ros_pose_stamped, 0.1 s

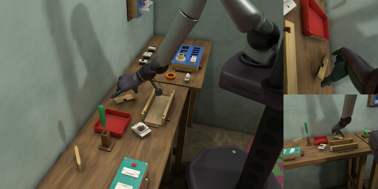R 500 366 45, 51 -17 -84, 42 91 7, 72, tips 15 -12 123, 15 105 124, 6 44 75, -10 40 66, -21 39 60. Camera -138 954 682, 54 -60 -60, -75 -66 -2
pose: {position: {x: 0.4996, y: 0.3660, z: 0.0449}, orientation: {x: 0.215, y: 0.935, z: -0.027, w: 0.281}}
gripper: {position: 0.0717}
thumb: {thumb_x: 0.0149, thumb_y: -0.0122, thumb_z: 0.1230}
index: {index_x: 0.0152, index_y: 0.1054, index_z: 0.1238}
middle: {middle_x: 0.0061, middle_y: 0.0437, middle_z: 0.0747}
ring: {ring_x: -0.0098, ring_y: 0.0401, ring_z: 0.0664}
little: {little_x: -0.0207, little_y: 0.0393, little_z: 0.0598}

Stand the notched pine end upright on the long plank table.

pose: {position: {x: 0.5004, y: 0.3675, z: 0.0263}, orientation: {x: 0.198, y: 0.934, z: -0.050, w: 0.292}}
gripper: {position: 0.0716}
thumb: {thumb_x: 0.0151, thumb_y: -0.0115, thumb_z: 0.1235}
index: {index_x: 0.0154, index_y: 0.1053, index_z: 0.1238}
middle: {middle_x: 0.0068, middle_y: 0.0436, middle_z: 0.0743}
ring: {ring_x: -0.0101, ring_y: 0.0401, ring_z: 0.0657}
little: {little_x: -0.0208, little_y: 0.0395, little_z: 0.0599}
